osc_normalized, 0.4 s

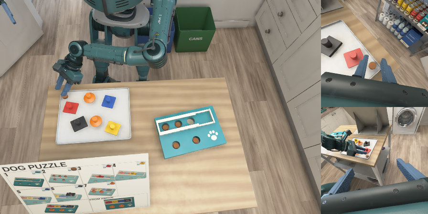R 288 -392 243, 68 53 -51, 62 -79 0, 110. L 444 -171 67, 55 -45 -70, -63 -78 0, 32. Base. Camera 833 237 876, -41 3 -91, -8 99 7

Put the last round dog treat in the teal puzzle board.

[0.000, 0.000, 0.000, 0.000, 0.000, 0.000, -1.00, -0.004, -0.018, -0.032, -0.001, 0.003, -0.008, 0.42, 0.000, 0.000, 0.000]
